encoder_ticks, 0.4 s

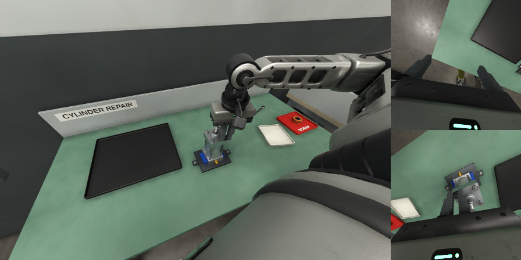R joints 106 81 -105 136 -87 89 80, 298 -288 157, 0 0 -100, 42 91 0, 12. L joints -31 133 36 112 123 -74 42, 395 257 253, 0 0 -100, 0 -100 0, 110. Torso joints 451. Base. Head -33 45. Camera 108 -44 477, 59 -39 -71, -54 -84 0
3256,2964,859,3595,1056,3061,2956,12,1691,3564,2457,3317,3446,1201,2523,110,451,0,0,2048,1673,2559

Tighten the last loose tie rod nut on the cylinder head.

3250,2969,862,3595,1054,3062,2647,27,1690,3564,2456,3318,3445,1202,2524,110,452,0,0,2048,1674,2559
